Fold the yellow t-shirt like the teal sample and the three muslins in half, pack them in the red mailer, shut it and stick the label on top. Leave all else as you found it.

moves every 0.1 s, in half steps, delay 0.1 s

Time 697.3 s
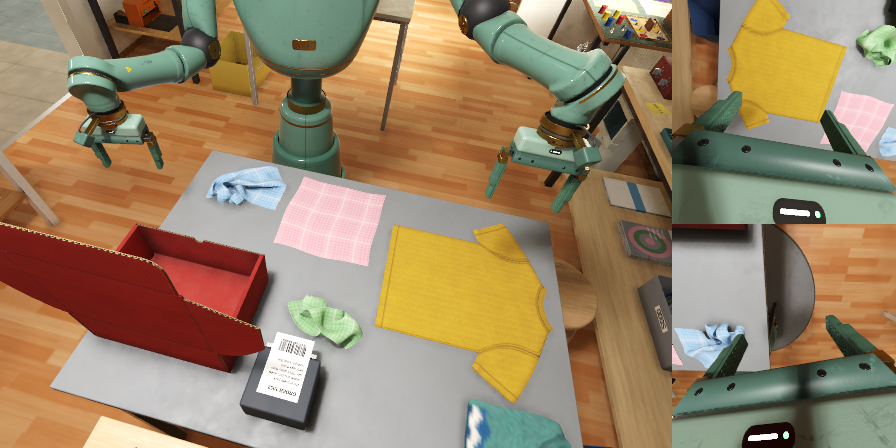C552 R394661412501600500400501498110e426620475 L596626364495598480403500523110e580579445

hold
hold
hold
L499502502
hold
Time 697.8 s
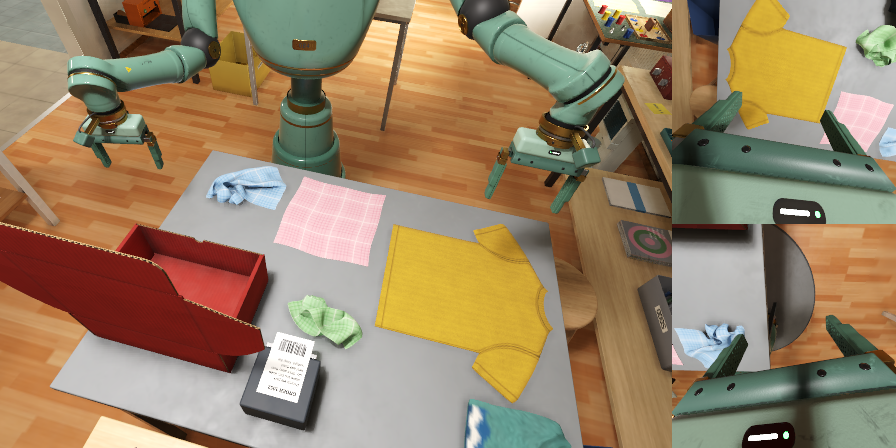C552 R394661412501600500400501498110e426620475 L596626364495598480403500523110e580579445

L499502502 B500501500
L499502502 B501502499
L497502503 B501503499
L496504502 B501503499
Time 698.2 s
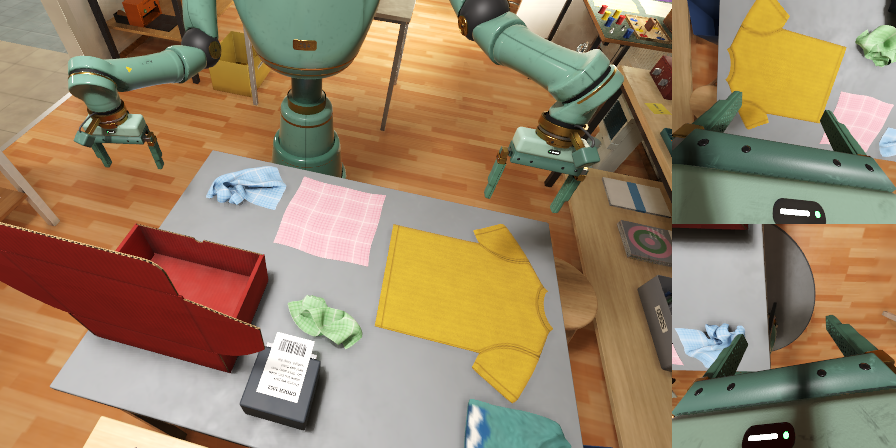C552 R394661412501600500400501498110e427620475 L596626364495598480403500523110e581580445

L495502503 B501503499
L493500505 B501504499
L493502505500498500500 B501505499
L495504506 B501505498
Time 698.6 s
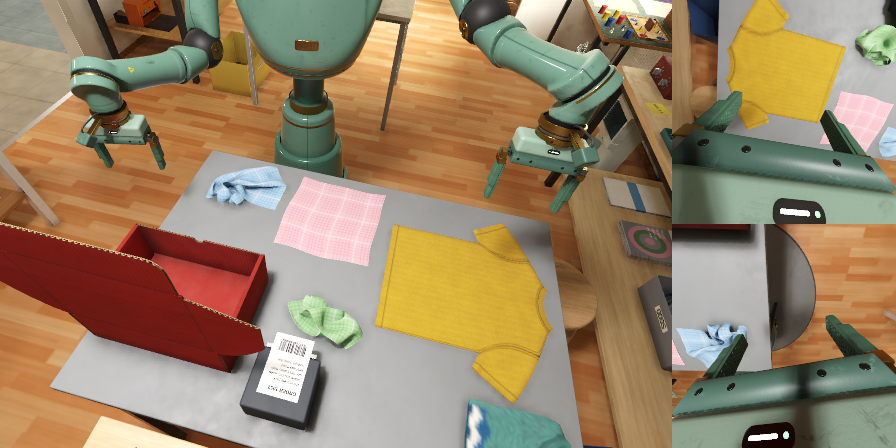C552 R395661412501600500400501499110e429620475 L596626364495598480403500523110e582582445

L495504506 B502505498
L492500506 B502506498
L489502507 B502507498
L491504508500498500500 B502507498
